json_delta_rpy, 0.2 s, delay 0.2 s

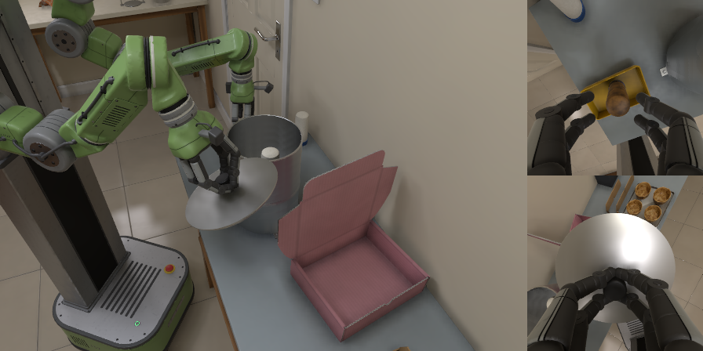R 591 -168 365, 42 3 -91, -37 -91 -20, 0, tips 20 -5 144, 18 6 145, -18 5 145, -18 -6 145. L 443 308 150, 0 0 -100, 23 -97 0, 59, tips 18 37 147, 18 -38 147, -18 -37 147, -18 37 147. Base. Camera 832 -648 881, -24 69 -68, 95 32 -1

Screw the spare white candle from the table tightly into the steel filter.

{"right": {"position": {"x": 0.6, "y": 0.2, "z": -0.3}}, "left": {"position": {"x": 23.6, "y": 21.2, "z": 2.1}, "rotation": {"roll": -0.1, "pitch": 0.1, "yaw": -21.5}, "grip": 0.45, "index": {"index_x": 0.0, "index_y": 1.1, "index_z": -0.2}, "ring": {"ring_x": 0.0, "ring_y": -1.0, "ring_z": -0.3}}}
